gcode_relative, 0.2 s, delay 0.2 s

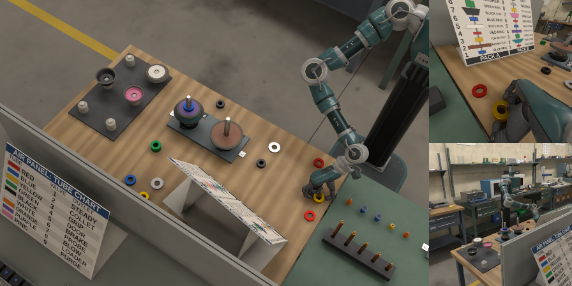R 610 -90 853, 44 24 -86, 50 -86 2, 31, tips 16 15 108, 16 79 108, 6 44 73, -10 40 66, -21 39 59. Base. Camera 1498 -11 2506, -45 -27 -85, -56 83 4

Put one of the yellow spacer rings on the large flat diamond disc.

G91 G1 X0.0 Y0.0 Z0.0 A0.1 B-0.2 C0.0 S20.9
M100 (thumb) -0.3 0.2 0.5
M100 (index) 0.3 -4.1 0.2
M100 (middle) 0.0 0.0 -1.0
